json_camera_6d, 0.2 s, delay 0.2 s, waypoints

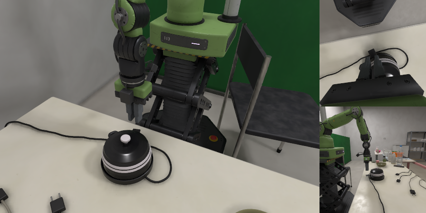R -75 31 678, -2 80 60, 91 26 -33, 13. Camera 1116, 2 -80 -60
{"arm": {"position": [-0.075, 0.031, 0.678], "rotation": [0.423, -0.536, 0.730, 0.906, 0.265, -0.330], "gripper": 0.013}}

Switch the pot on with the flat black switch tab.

{"arm": {"position": [-0.075, 0.048, 0.696], "rotation": [0.419, -0.544, 0.728, 0.908, 0.257, -0.331], "gripper": 0.000}}
